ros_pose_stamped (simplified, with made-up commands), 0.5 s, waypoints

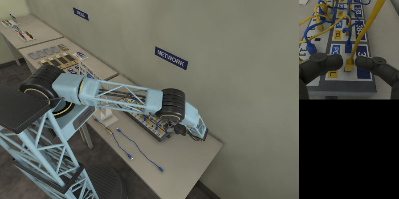R 536 -415 81, 29 84 -46, 94 -34 -2, 18, tips 0 -22 158, 30 125 157, 0 20 160, -30 122 160. Base. Camera -250 -558 1050, 68 26 -69, 41 -91 6
pose: {position: {x: 0.5355, y: -0.4152, z: 0.0806}, orientation: {x: -0.703, y: -0.485, z: -0.420, w: 0.307}}
gripper: {position: 0.0180}
thumb: {thumb_x: 0.0000, thumb_y: -0.0218, thumb_z: 0.1575}
index: {index_x: 0.0303, index_y: 0.1246, index_z: 0.1571}
middle: {middle_x: 0.0000, middle_y: 0.0195, middle_z: 0.1600}
ring: {ring_x: -0.0303, ring_y: 0.1216, ring_z: 0.1598}
base: {forward: 0.0000, left: 0.0000, turn_left: 0.000}

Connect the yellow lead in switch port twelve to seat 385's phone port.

pose: {position: {x: 0.5359, y: -0.4133, z: 0.0863}, orientation: {x: -0.715, y: -0.494, z: -0.400, w: 0.292}}
gripper: {position: 0.0184}
thumb: {thumb_x: 0.0000, thumb_y: -0.0216, thumb_z: 0.1575}
index: {index_x: 0.0303, index_y: 0.1236, index_z: 0.1573}
middle: {middle_x: 0.0000, middle_y: 0.0196, middle_z: 0.1599}
ring: {ring_x: -0.0303, ring_y: 0.1245, ring_z: 0.1568}
